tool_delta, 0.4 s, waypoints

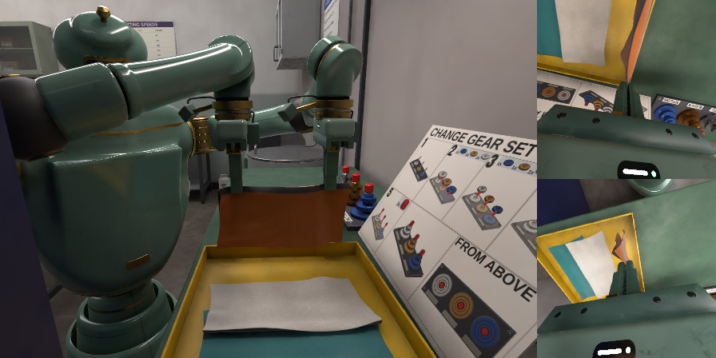R -61 150 517, 0 100 0, -4 0 100, 2. L 114 151 528, 0 100 1, -4 -1 100, 2. Base. Camera 322, 0 26 97, 100 1 0

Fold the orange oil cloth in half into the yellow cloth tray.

R500501500499500500502 L500501500500500500498 B505495500
